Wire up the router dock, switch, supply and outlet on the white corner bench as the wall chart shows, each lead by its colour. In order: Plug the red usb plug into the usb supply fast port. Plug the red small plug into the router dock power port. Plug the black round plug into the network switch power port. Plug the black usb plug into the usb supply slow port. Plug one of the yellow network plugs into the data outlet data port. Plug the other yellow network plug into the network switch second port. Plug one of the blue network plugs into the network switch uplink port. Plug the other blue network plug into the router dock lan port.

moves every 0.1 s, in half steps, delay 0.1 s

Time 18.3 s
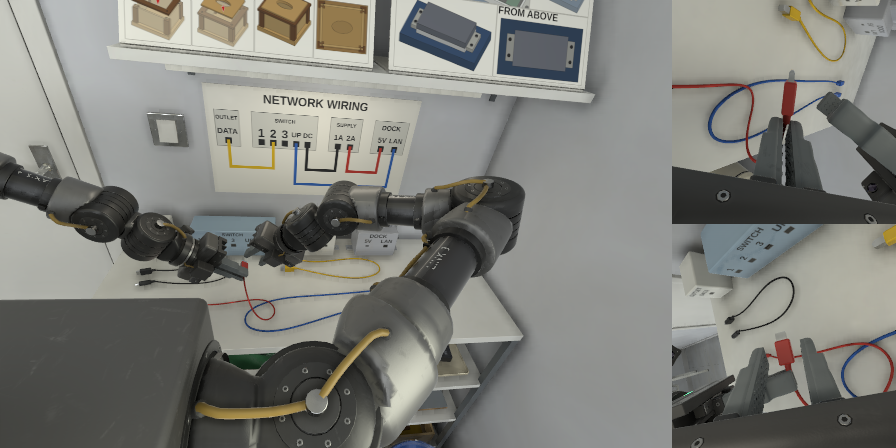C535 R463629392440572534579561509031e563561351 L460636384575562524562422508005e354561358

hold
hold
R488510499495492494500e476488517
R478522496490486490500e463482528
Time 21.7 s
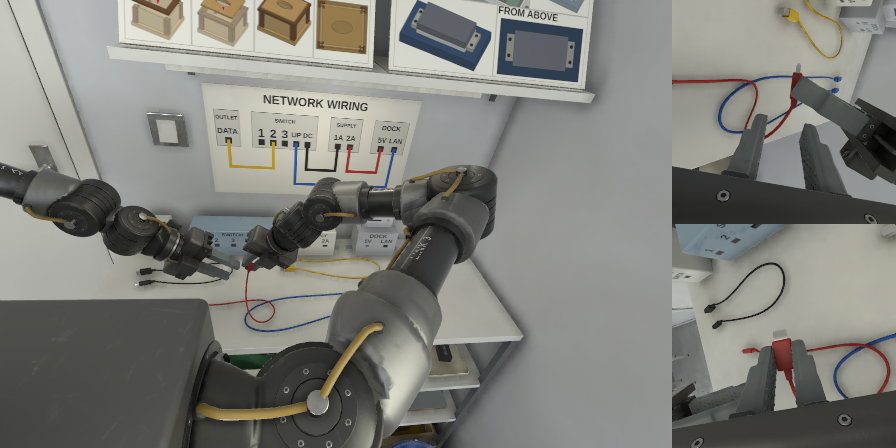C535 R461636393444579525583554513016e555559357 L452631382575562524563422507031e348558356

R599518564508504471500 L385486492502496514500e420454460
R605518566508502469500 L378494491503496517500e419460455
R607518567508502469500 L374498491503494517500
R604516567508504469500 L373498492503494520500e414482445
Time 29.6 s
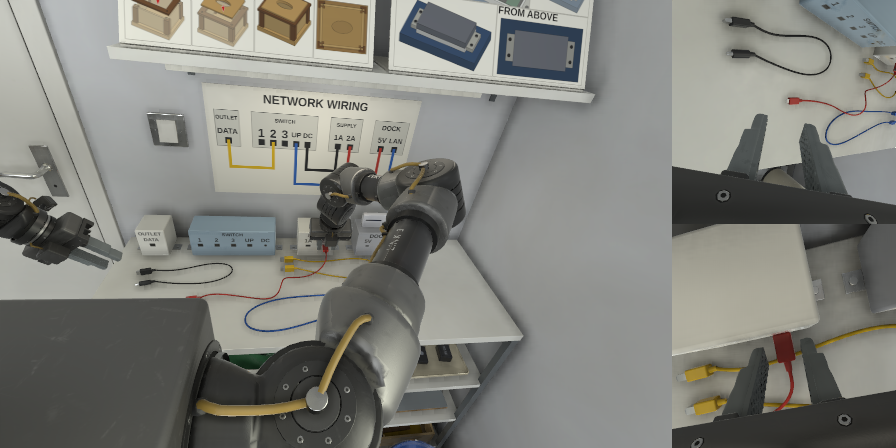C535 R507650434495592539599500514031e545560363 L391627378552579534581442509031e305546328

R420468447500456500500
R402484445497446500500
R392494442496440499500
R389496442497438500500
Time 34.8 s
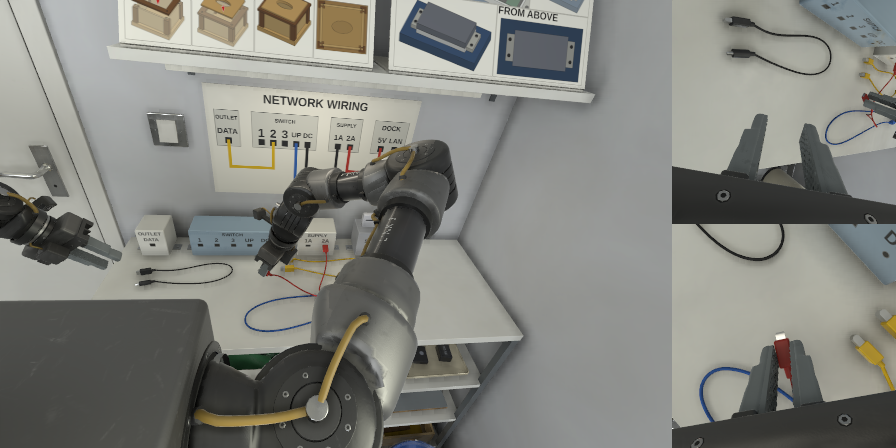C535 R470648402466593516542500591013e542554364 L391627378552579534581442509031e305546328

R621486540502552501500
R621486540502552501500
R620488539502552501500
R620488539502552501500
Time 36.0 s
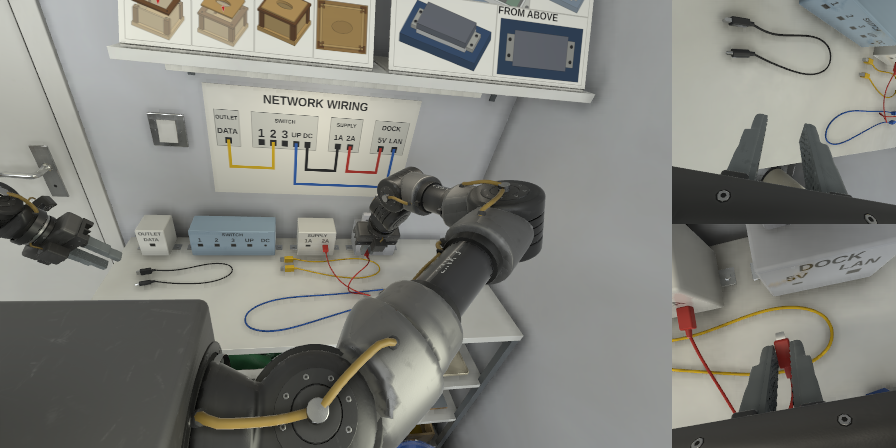C535 R537646427494592540599501514013e567560347 L391627378552579534581442509031e305546328

R513534529
R504518515
hold
R500500500
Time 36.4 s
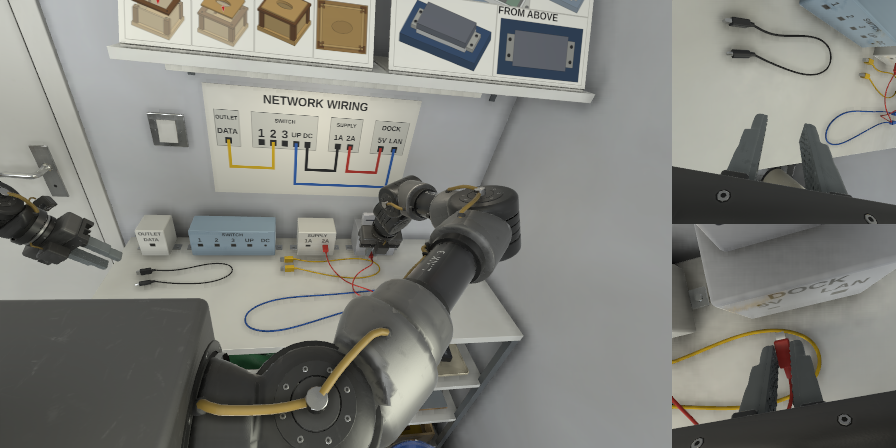C535 R541653433495591540599500512013e564564351 L391627378552579534581442509031e305546328

hold
hold
R498498516493500500500
R495496531487502498500
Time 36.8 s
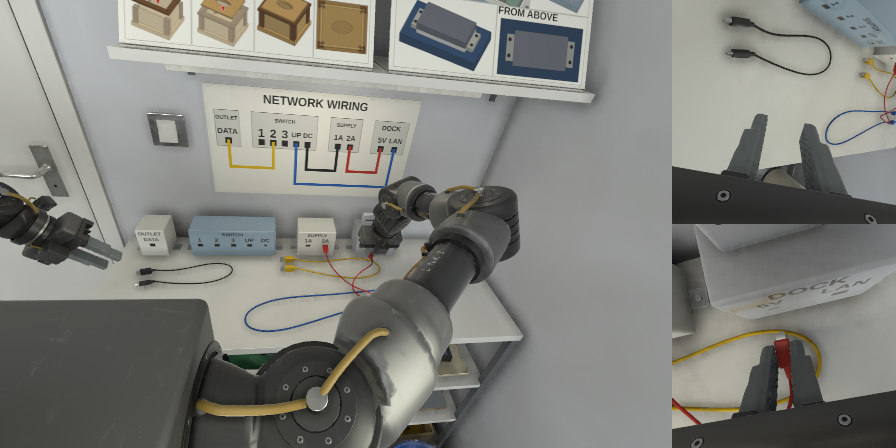C535 R541653433495592540599500512013e564564351 L391627378552579534581442509031e305546328

R493496534488502499500
R493500524
R497500515498500499500
R500498510
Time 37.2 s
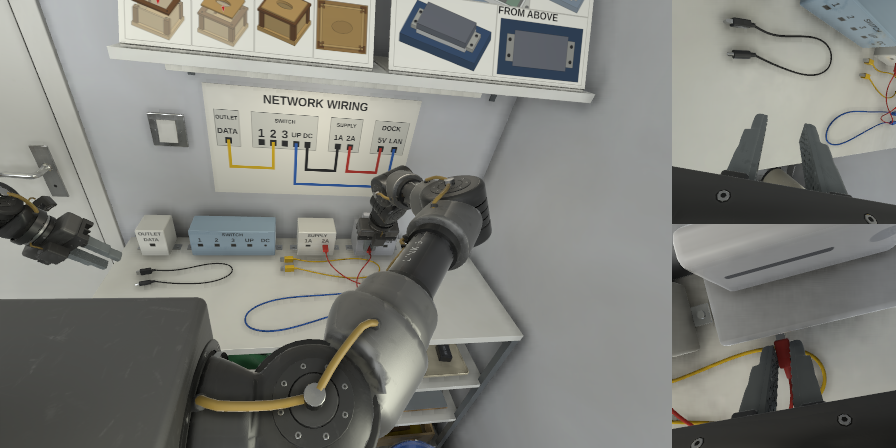C535 R540653439496594534599500511013e555564358 L391628378552579534581442509031e305546328

hold
hold
hold
hold
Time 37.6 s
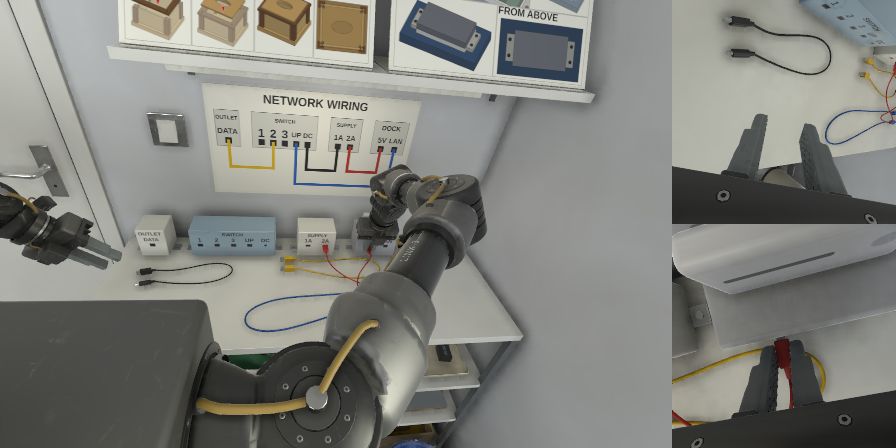C535 R540653439496594533599500512013e553565359 L391627378552579534581442509031e305546328

hold
R499498512
R498498516
R497496518
R498498520
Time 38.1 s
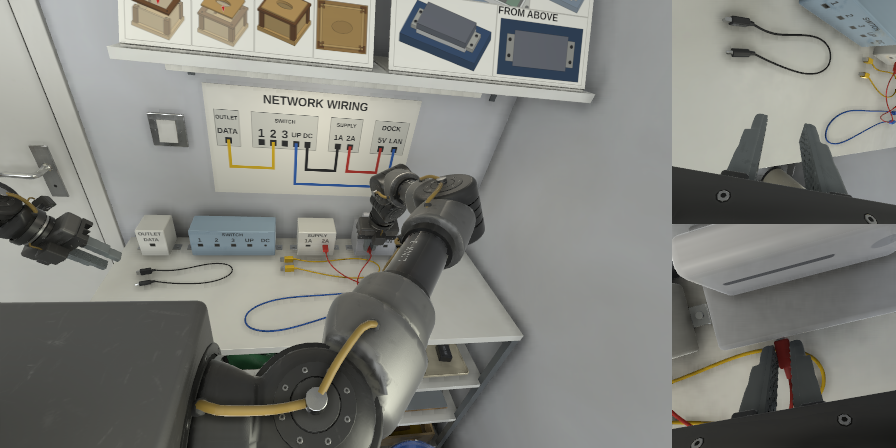C535 R540653439496595532599500512013e552565360 L391627377552579534581442509031e305546328

hold
hold
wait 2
R500498507
R500498503502500501500
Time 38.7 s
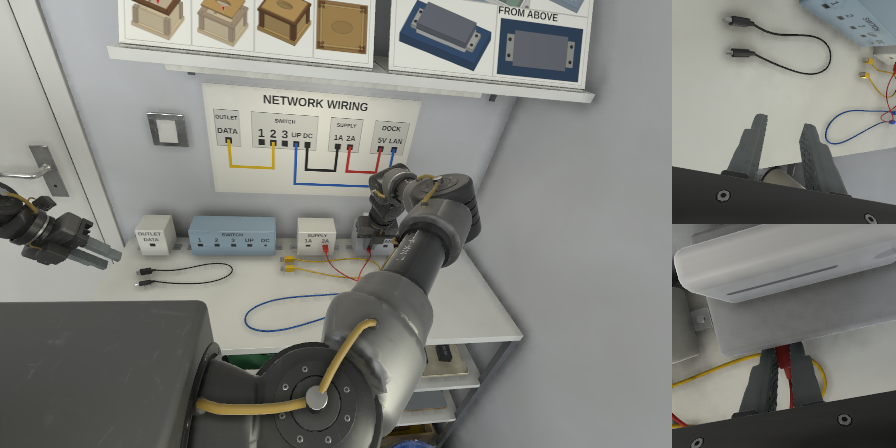C535 R540653440496595532599500512013e551565360 L391627378552579534581442509031e305546328

R501500498500500500500
R501500496
R501500496500500500500
hold
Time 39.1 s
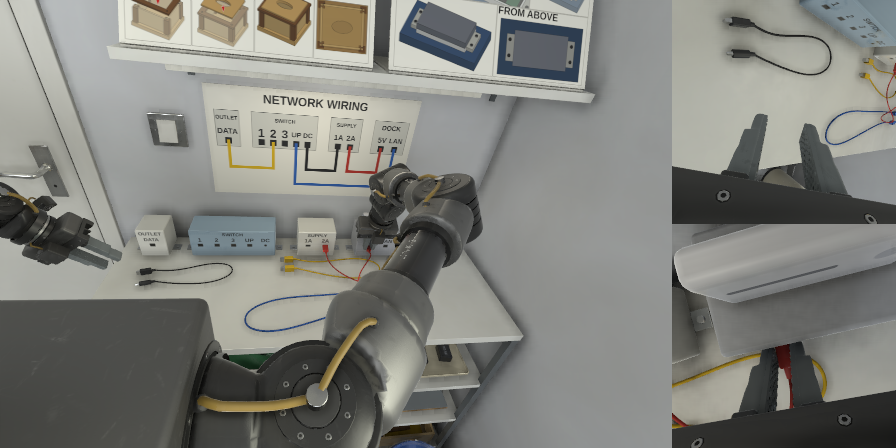C535 R540653440496594533599500512013e552565360 L391627378552579534581442510031e305546328

hold
R500500497498500499518
hold
hold
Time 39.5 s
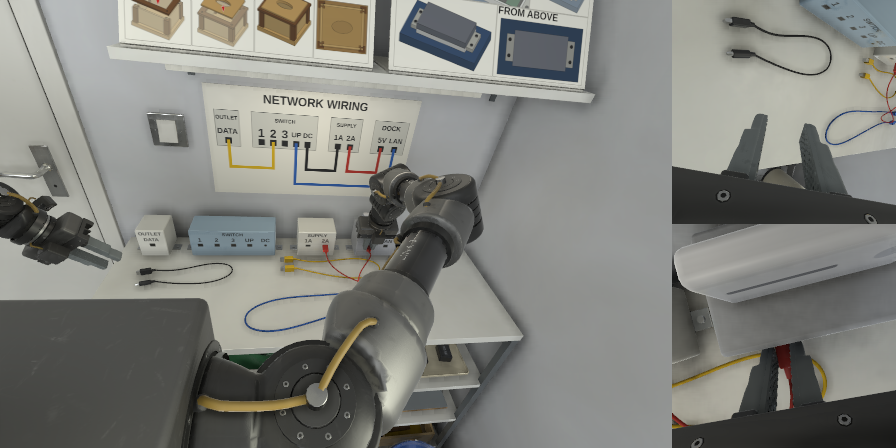C535 R540653440496595532599500512017e552565360 L391627378552579534581442509031e305546328

hold
hold
hold
R500480493
R494460484500498500500
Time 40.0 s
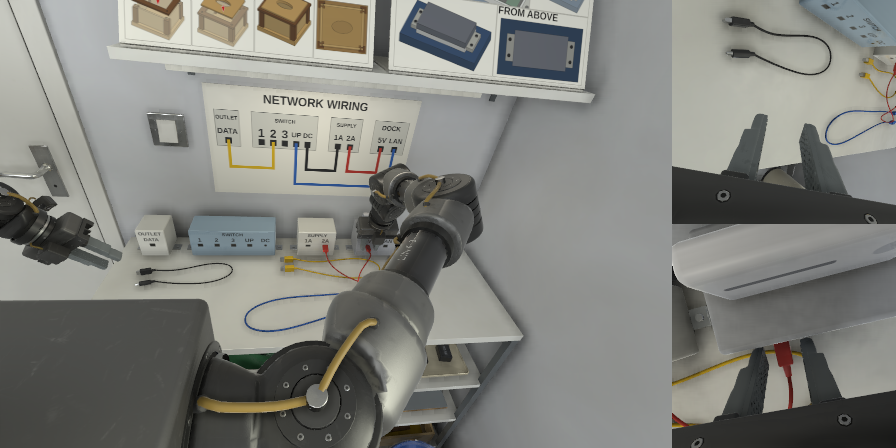C535 R540653440496595532599500512031e552565360 L391627378552579534581442509031e305546328

R471450475502490501500
R441456470499478502500e513464485
R410472468499468502500e497468498
R391488471500464500500
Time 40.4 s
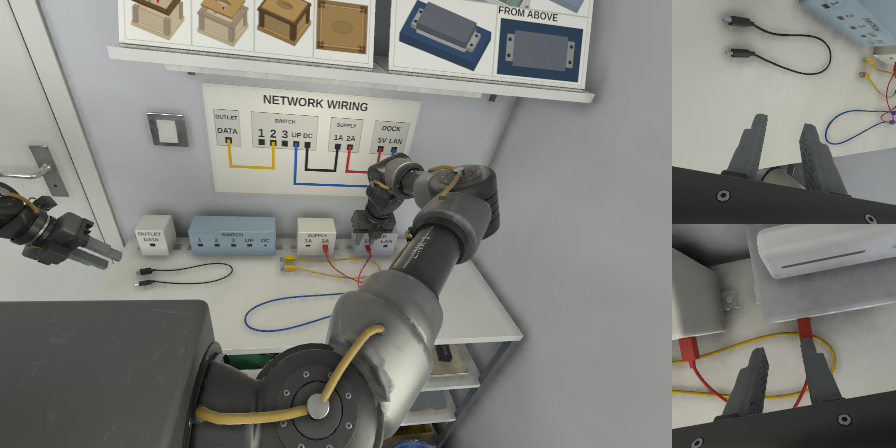C535 R533644435493594532598501521031e556559357 L392627378552579534581442509031e305546328

R382496469500460500500
R381498471500460500500
R383498471500460500500
R382498469499460502500
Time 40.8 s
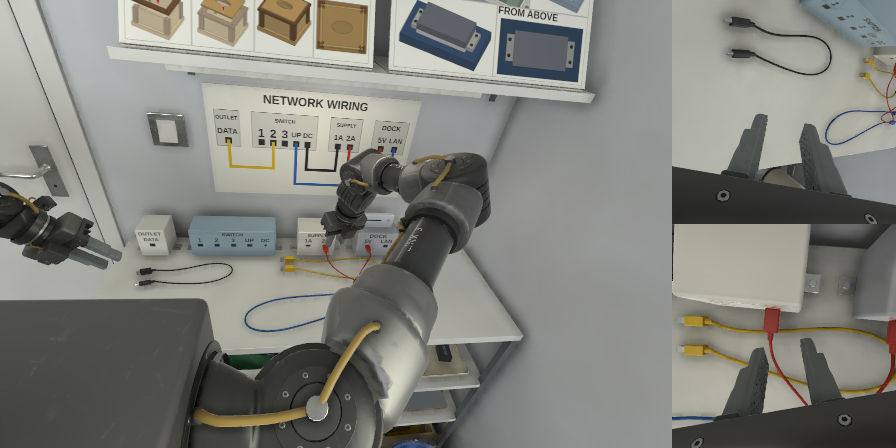C535 R510643429485595529589500546031e552556359 L391627378552579534581442509031e305546328

R380498468499460502500
R382498469499460502500e447490526
R383498471500460500500e443488525
R382498469502460501500e437490526
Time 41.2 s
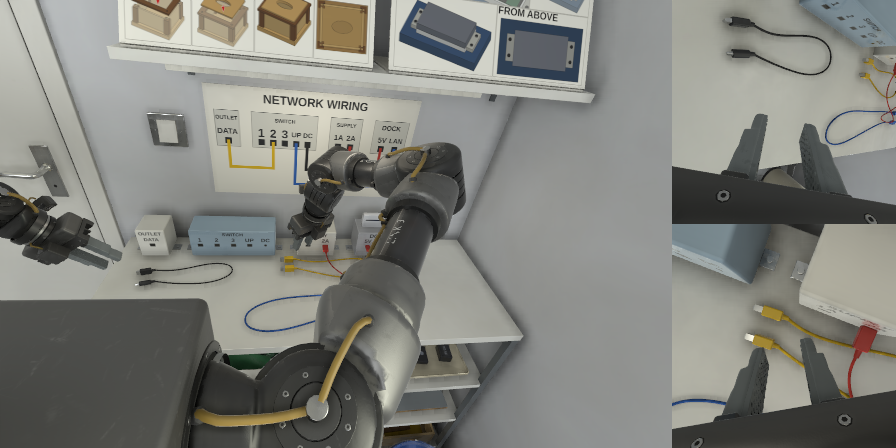C535 R486643423477595523573500569031e543554363 L391627378552579534581442509031e305546328

R382498469502460501500
R383498468499460502500
R383498468499460502500
R384498469500460500500
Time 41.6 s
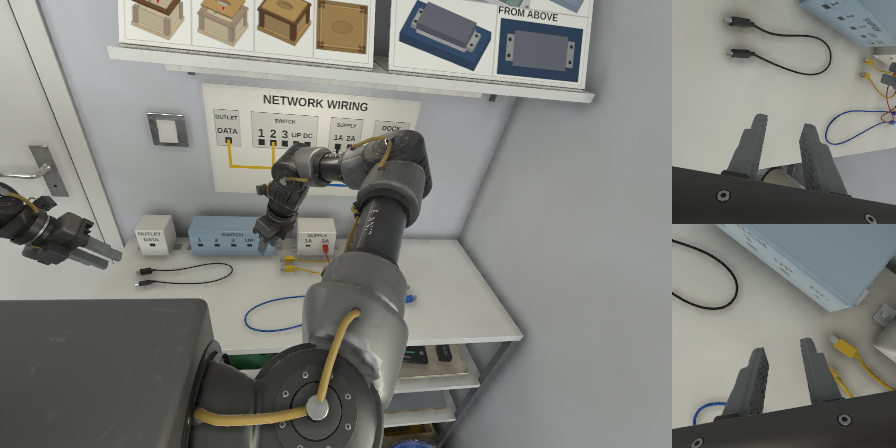C535 R463642417471594516551500586031e530553368 L391627378552579534581442509031e305546328

R383498468502460501500
R384498469502460501500
R383498468499460502500
R384498469499460502500
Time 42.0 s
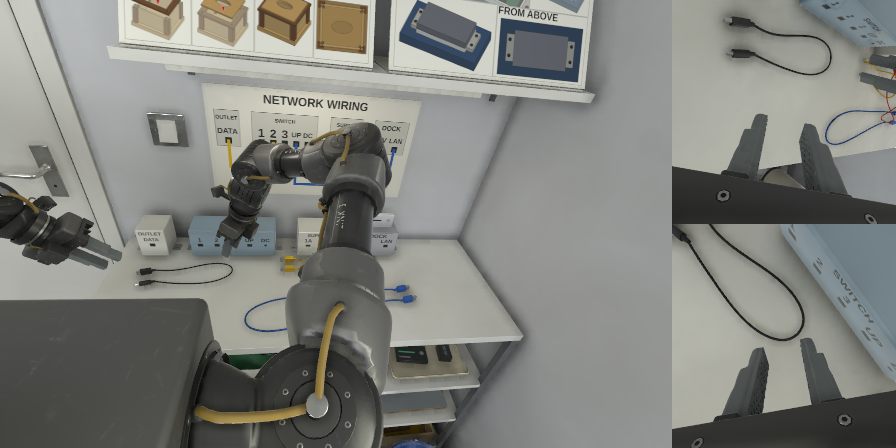C535 R440642410468594508525500597031e514553372 L391627378552579534581442509031e305546328

R384498469502460501500
R383498468502460501500
R384502469500460500500
R386510467500460500500
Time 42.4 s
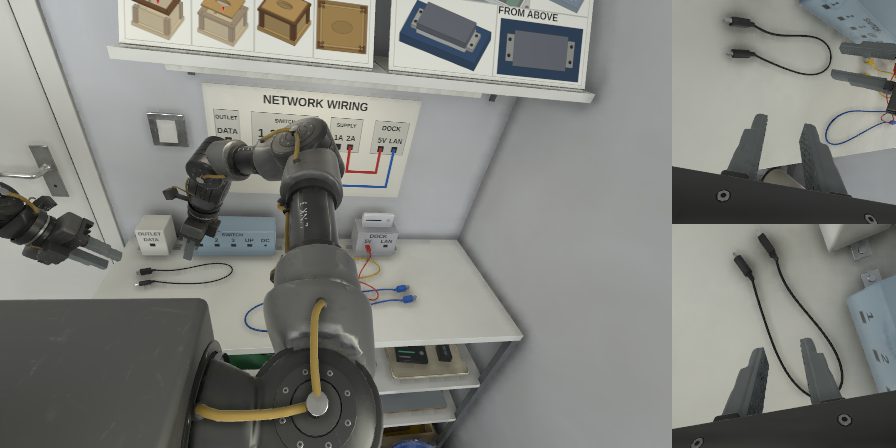C535 R417642404466594499498500600031e493554373 L391627378552579534581442509031e305546328

R392528469502460501500
R401542471500460503500
R422546478500466503500
R444540485500476500500
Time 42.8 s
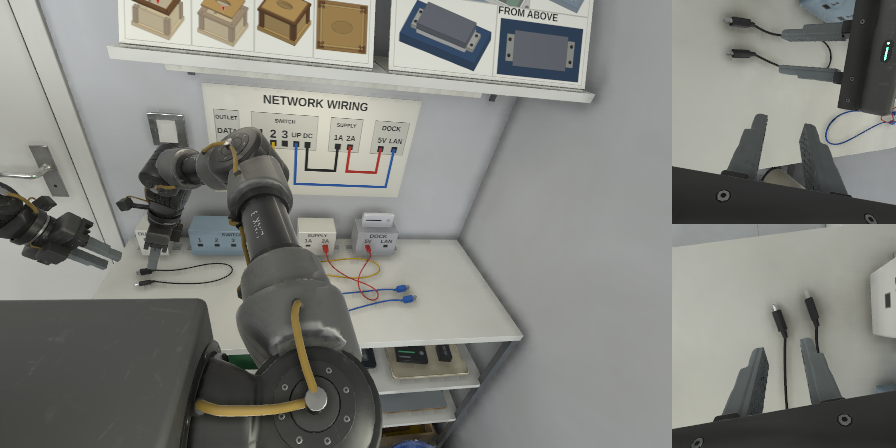C535 R396648398468594489471501596031e470559369 L391627378552579534581442509031e305546328

R473524493500488500500
hold
R502500501502500501500
hold
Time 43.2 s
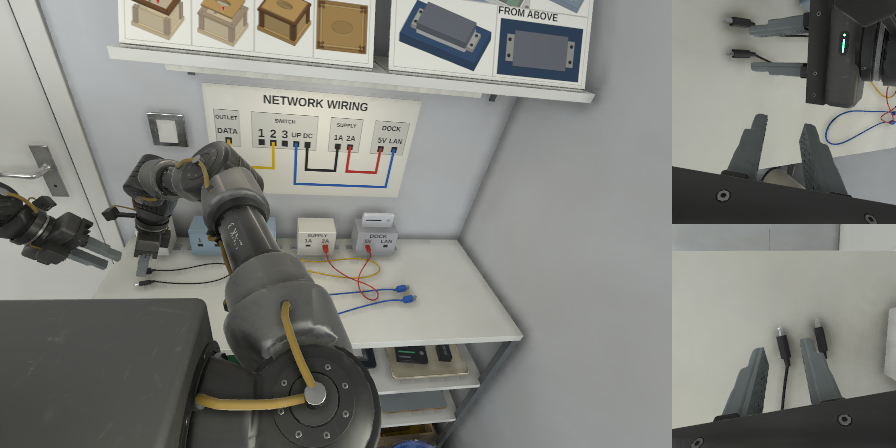C535 R391652396469594487463501593031e460565365 L391627378552579534581442509031e305546328

R500500500
hold
R500514497500498500500
R501540496
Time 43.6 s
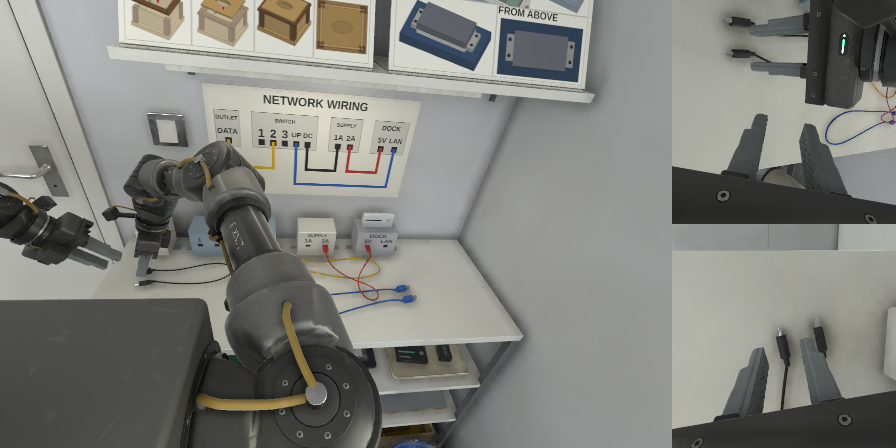C535 R390652396468594487463500593031e460565365 L391627378552579534581442509031e305546328

R502554494500498500500
R501546498
R500528500
hold
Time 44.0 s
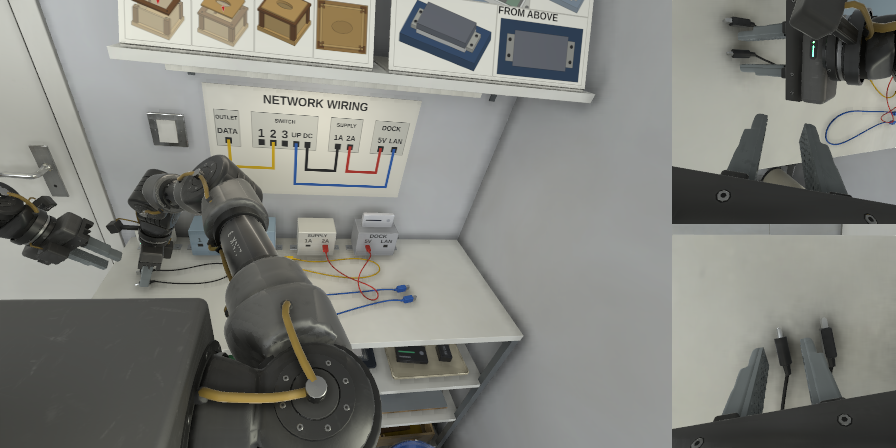C535 R391661396468594487462500592031e459570365 L391627378552579534581442509031e305546328

hold
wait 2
R500500500500500500469
hold
hold
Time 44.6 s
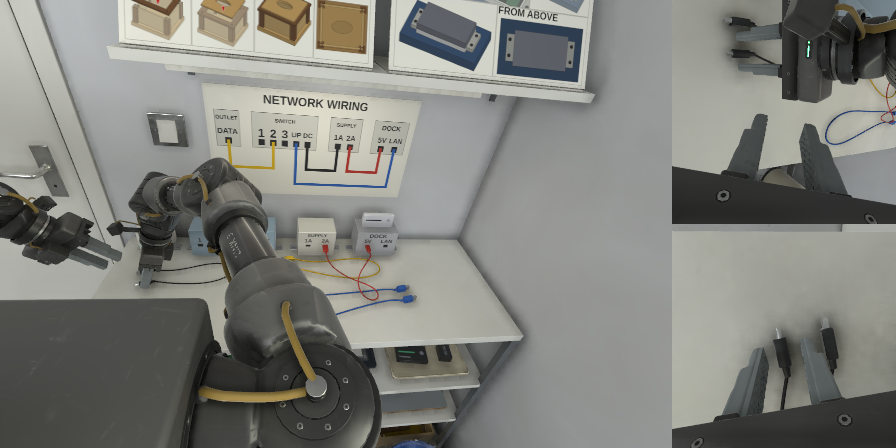C535 R391662396468594487462500592031e459572365 L391627378552579534581442509031e305546328

hold
hold
hold
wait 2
R503476500
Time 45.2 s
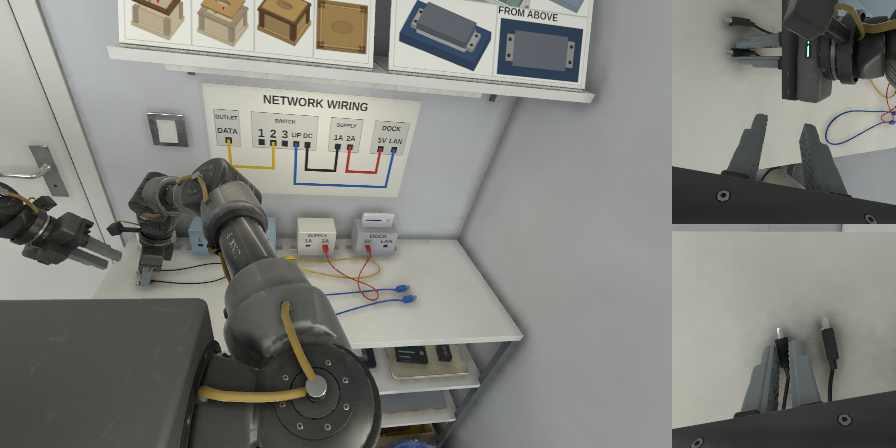C535 R391662396468594487462500592011e459572365 L391627378552579534581442509031e305546328

R509456501500506500500
R536446511499530502500
R570452518499556502500
R599462529499578504500e639460540
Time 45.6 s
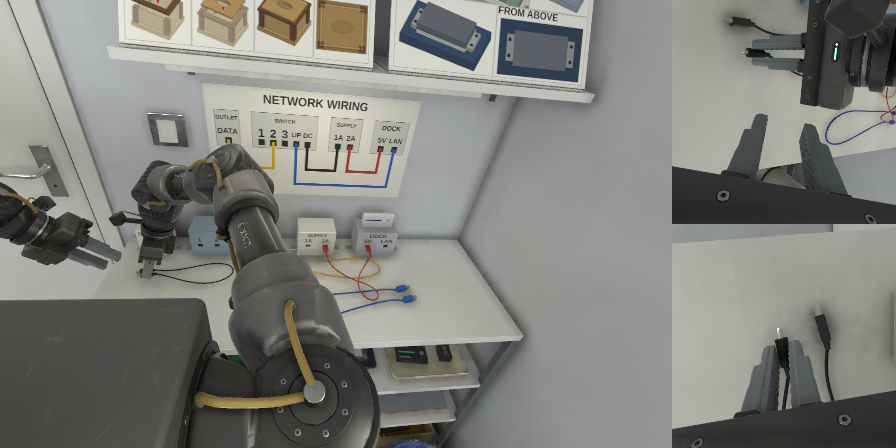C535 R395654397467594491474500597011e464566367 L391627378552578534581442509031e305546328

R614472533499588504500e643474531
R620478532499592504500
R620478532500594503500
R623480531500596503500
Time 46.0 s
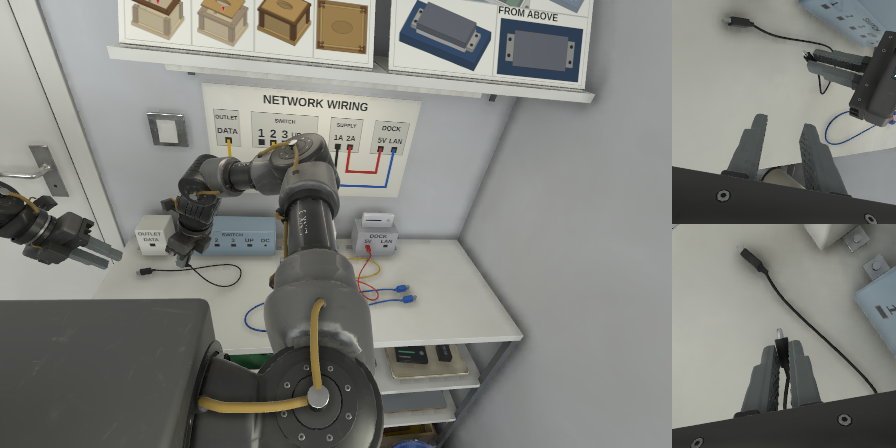C535 R417649403465593513533500594011e492560374 L392627378552579534581442509031e305546328

R623482531502594501500
R627482532502594501500
R626484534502594501500
R618492535503586500500e536490494
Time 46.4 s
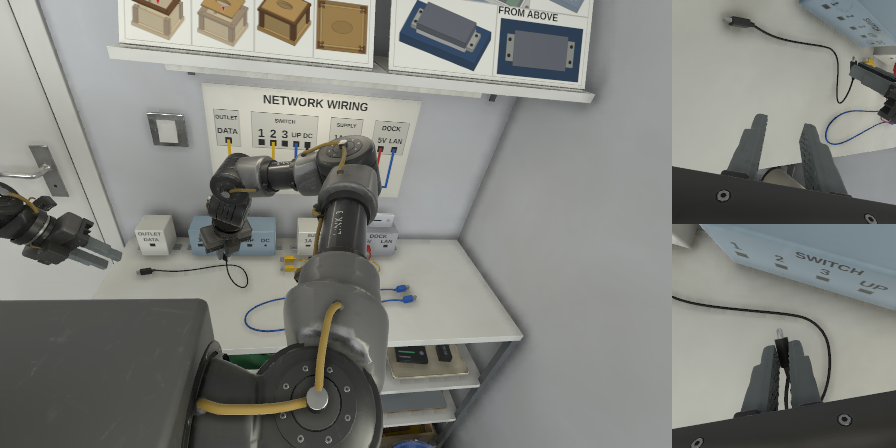C535 R442645410478592533584501555011e511559373 L391627378552579534581442509031e305546328

R602506539501572498500e522498496
R576528545501548498500e513512499
R549544548500526500500
R528546540
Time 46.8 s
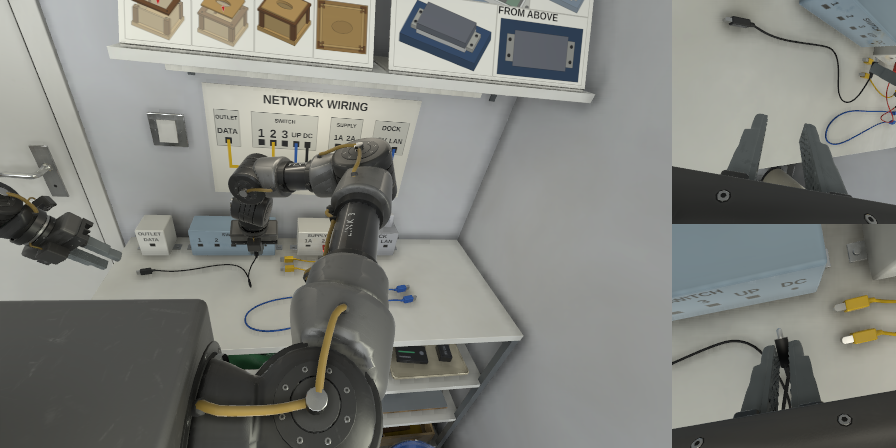C535 R460647418494591540599500515011e518559372 L391627378552579534581442509031e305546328

R516536529
R507518515501500498500
hold
R500500500
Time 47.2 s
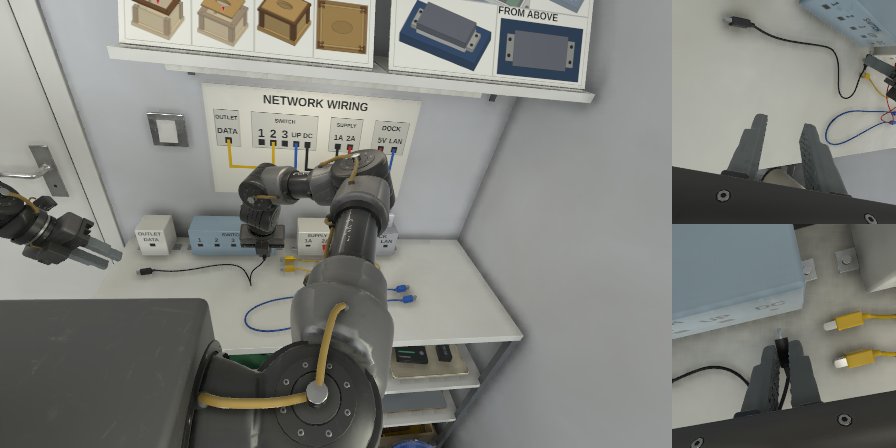C535 R463653423495591540599500512011e518564373 L391627378552579534581442509031e305546328

R500500500
hold
R500498507496500499500
R496496519488502499500
R494496525488502499500
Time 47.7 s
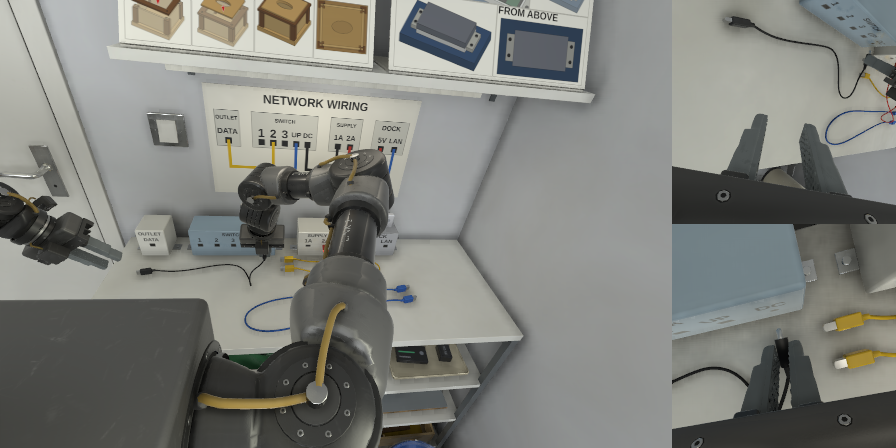C535 R463653424495592539599500512011e517564373 L391627378552579534581442509031e305546328

R495498521493502500500
R500500514
R499498512
R500498510
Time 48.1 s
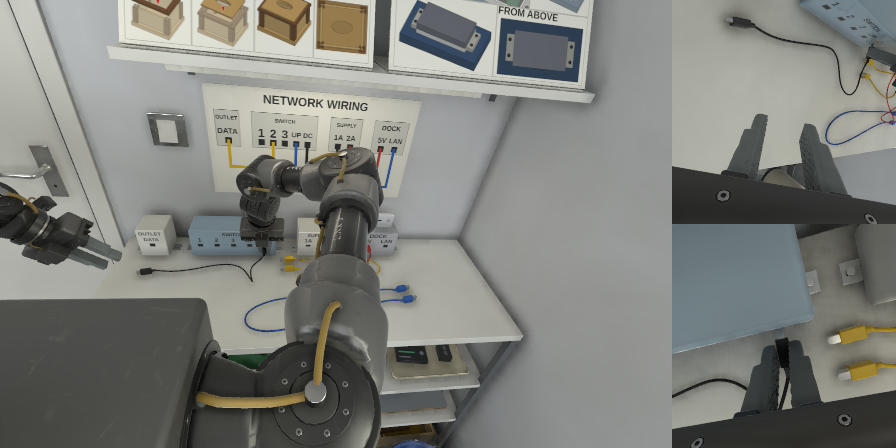C535 R462653428496594534599500511011e513564374 L391627378552579534581442509031e305546328

hold
hold
hold
hold
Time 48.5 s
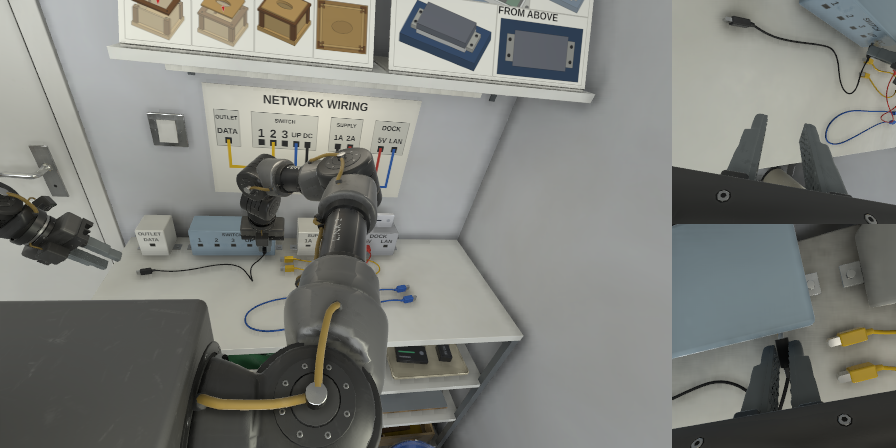C535 R462653428496594533599500511011e512564374 L391627378552579534581442509031e305546328

R499500512
R498500516
R499500519
R498500520
hold
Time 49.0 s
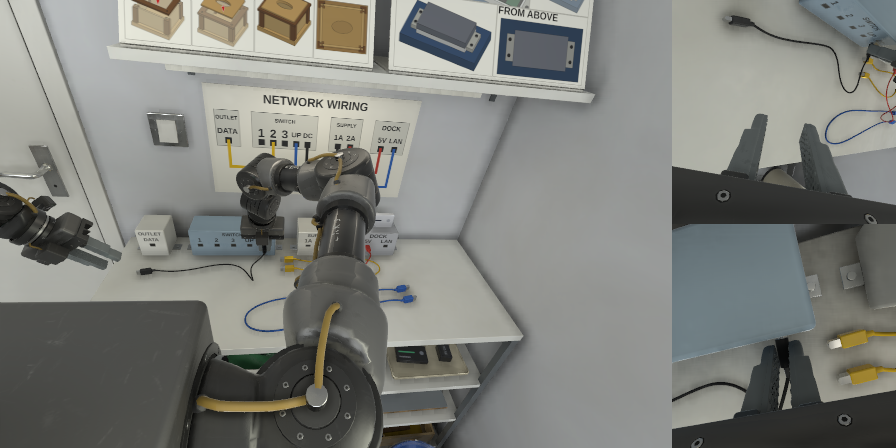C535 R462653429496594533599500511011e511565374 L391627377552579534581442509031e305546328

hold
R499498512
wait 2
R499500504502500501500
R500500497500500500500
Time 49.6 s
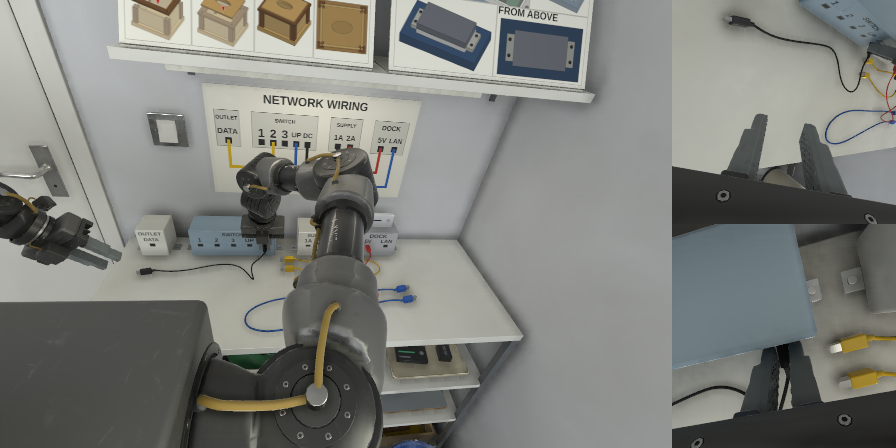C535 R462653430496595532599500511011e510565374 L391627378552579534581442509031e305546328

R501500496
hold
hold
R500500497500500500520
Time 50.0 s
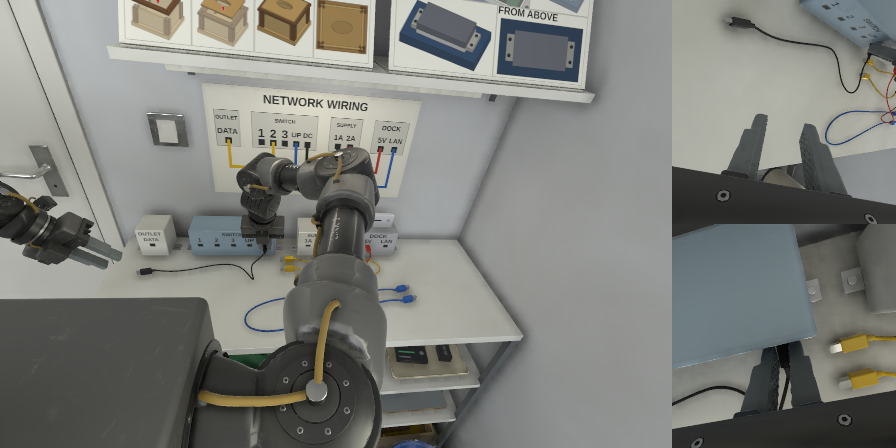C535 R462653430496594533599500511011e511564374 L391627378552579534581442509031e305546328

hold
hold
hold
hold
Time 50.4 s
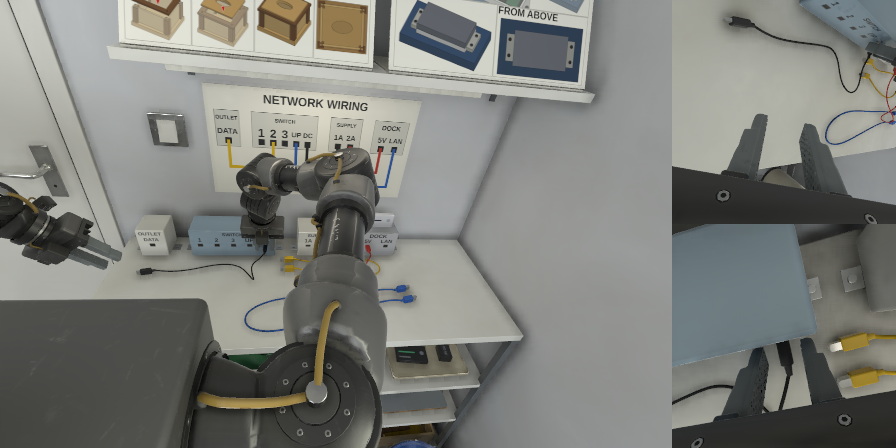C535 R462653430496594533599500511031e511564374 L391627378552579534581442509031e305546328

hold
R500482493 L500510517498478506496
R502462484499500502500 L500520534496454512500
R500446466497500508500 L502528548494434515500
R500444446496500517500 L504532557493422517500e625462580
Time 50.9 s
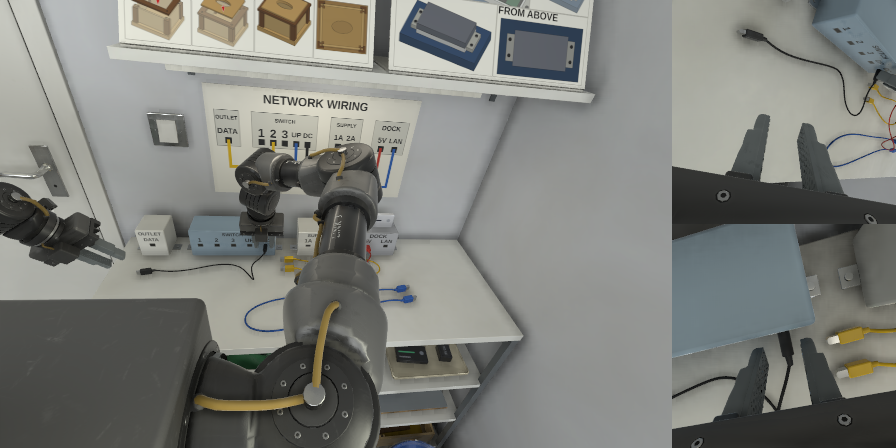C535 R462648427496594533599501511031e512562374 L391630382541582541580447527027e310545332

R495446425493498527500 L502534558490418517500e651462581
R492450408490498537500 L502536556486416517500e663472575
R489454399489498543500 L502536553484414516500
R487456395490498545500 L501536550483414513500
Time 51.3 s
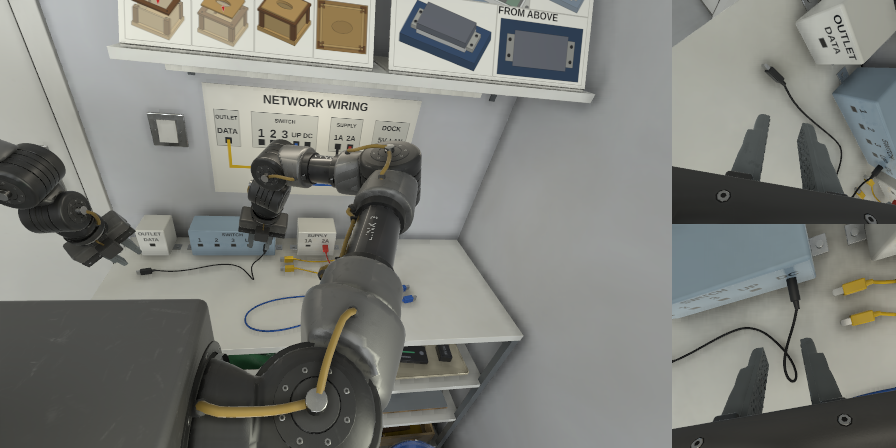C535 R461638412477593528597521511031e528558370 L391637393507588547558459570027e336538347

R485456393489498546500e608518452 L502538546481414509500
R484454395490498545500e607520446 L501542543480414508500
R488462410492498539500e587522451 L502544538479414505500
R492472435495498528500 L506544533479418502500
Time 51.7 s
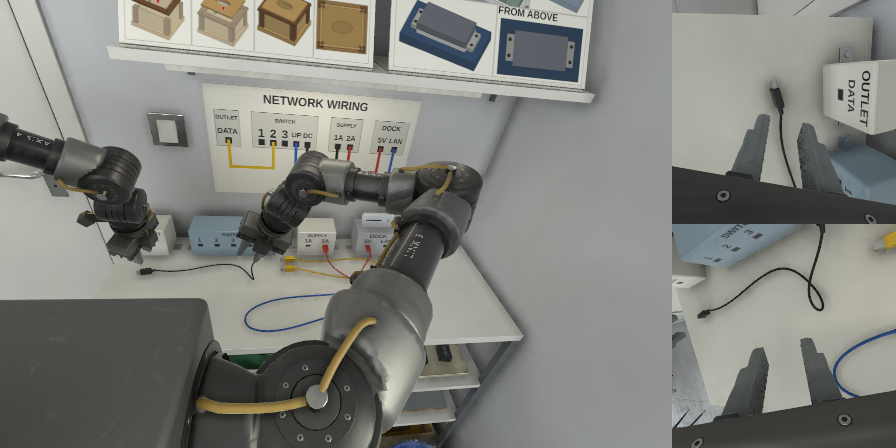C535 R458628390448583522585551510031e553562359 L392646403476593526504474596027e366548357

R496484465496500517500 L507536527483432500500
R495494487 L506528519488450499500
L502514511496472499500
hold
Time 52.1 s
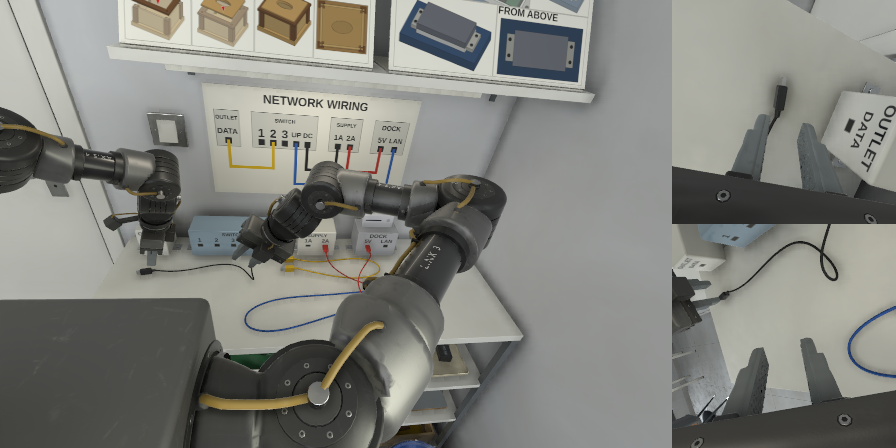C535 R458626386442579521582557509031e558563356 L393651407470595508470483594027e378558359

L500500500
hold
hold
L502528504505502486500
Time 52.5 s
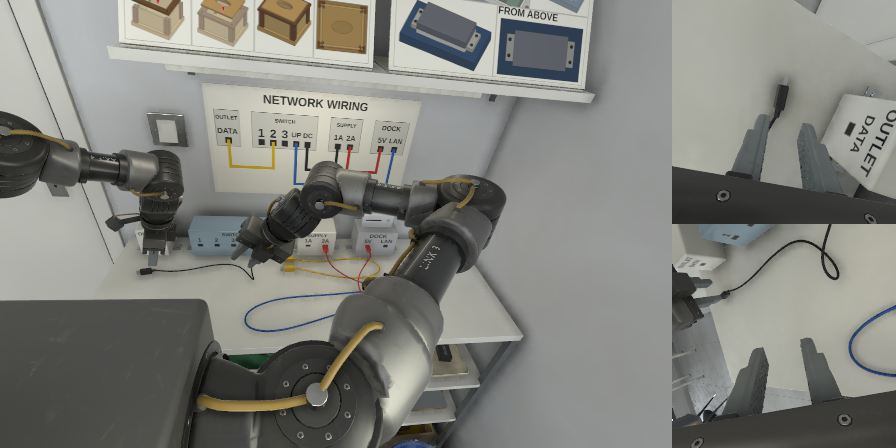C535 R458626386442579521582557509031e557563356 L393652408470595507468483593027e380559359

L505554503507504476500
L502556501507502480500
L500538500
L501518498
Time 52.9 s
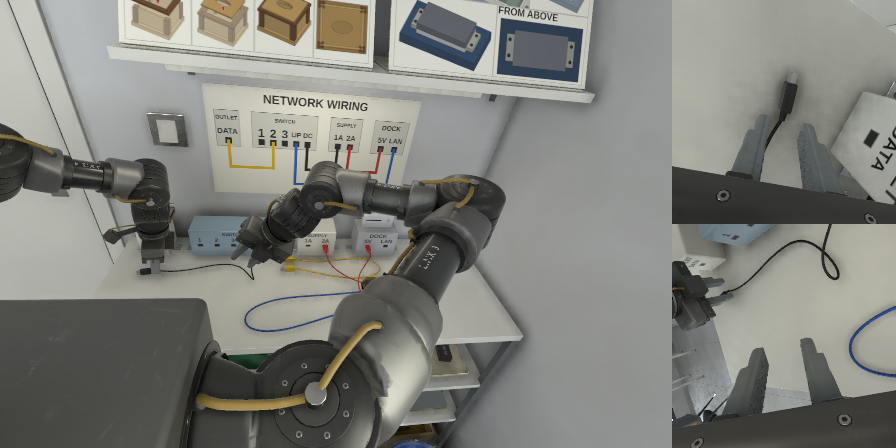C535 R457626386442579521582557509031e557563356 L393661408481597511467483593027e371564360

hold
hold
hold
hold
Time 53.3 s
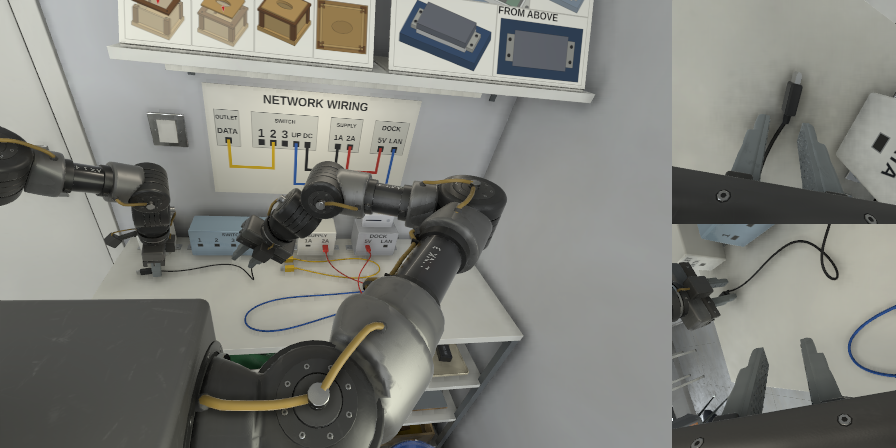C535 R458626386442579521582557509031e557563356 L394662408481597512467482593027e371565360

L500500500
L503500500500500500473
hold
L500500500
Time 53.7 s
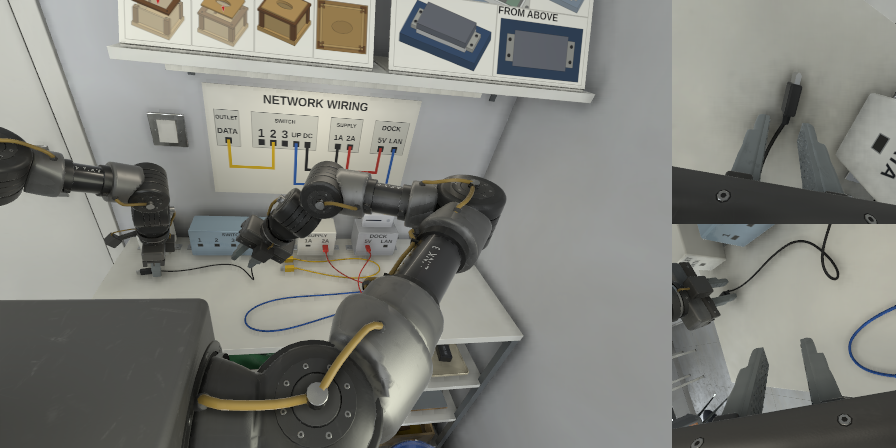C535 R458626386442579521582557509031e557563356 L394662408481597512467482593027e371565360

hold
hold
hold
hold
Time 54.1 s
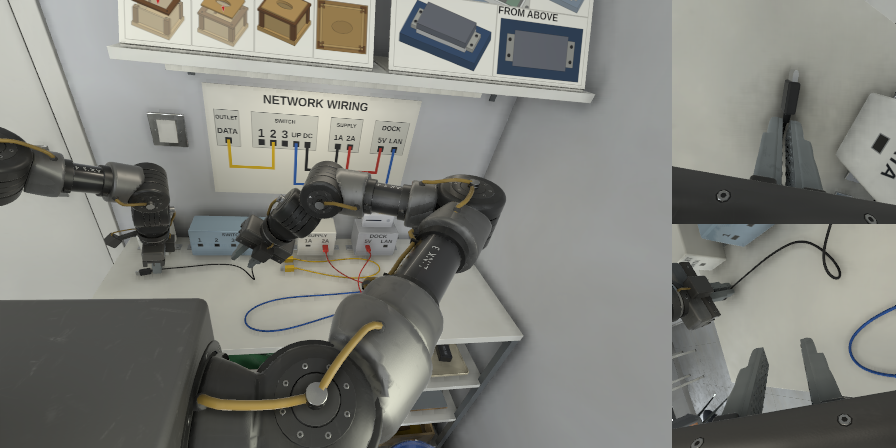C535 R458626386442579521582557509031e557563356 L394662408481597512467482593005e371565360

hold
R497500500500500503500 L500478500
R496502502502502504500 L504456498503506500500
R497502505504502505500 L527444490513528502500e481440492
